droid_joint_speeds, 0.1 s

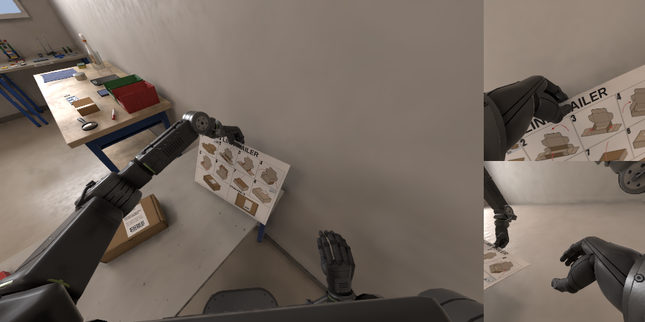R joints -58 12 1 121 11 60 -11, 259 -236 227, 100 -2 -8, 8 11 99, 35, tips 12 16 104, 17 63 106, 3 63 105, -11 64 103, -23 66 92. L joints 62 18 -57 72 76 -57 8, 609 -32 269, -18 -39 -90, -79 61 -10, 0, tips 15 -39 101, 18 -49 105, 3 -47 104, -11 -46 102, -22 -48 92. Torso joints 832. Base. Camera 132 -7 701, 67 -5 -74, -7 -100 0

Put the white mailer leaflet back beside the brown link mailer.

[0.00, 0.00, 0.00, 0.00, 0.00, 0.00, 0.00, 0.57, 0.000, 0.000, 0.000, 0.000, 0.000, 0.000, 0.000, 0.000, 0.000, 0.000, 0.000, 0.000, 0.000, 0.000, 0.000, -0.22, 0.52, 0.13, 0.90, -0.14, 0.08, 0.32, 1.00, 0.000, 0.000, 0.000, 0.000, 0.000, 0.000, 0.000, 0.000, 0.000, 0.000, 0.000, 0.000, 0.000, 0.000, 0.000, 0.000, 0.000, 0.000, 0.00]
